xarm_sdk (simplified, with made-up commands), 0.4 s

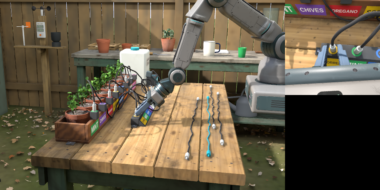R 630 221 55, 70 14 -70, 20 -98 1, 23. Base. Camera 325 1576 487, 20 -95 -25, -98 -21 1
arm.set_servo_cartesian([630.2, 221.5, 55.1, 179.6, -45.6, 11.6])
arm.set_gripper_position(180)
base.move(0.0, 0.0, 0.0)

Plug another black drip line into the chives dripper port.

arm.set_servo_cartesian([622.8, 219.7, 61.2, 179.5, -45.5, 11.6])
base.move(0.1, 0.0, 0.0)
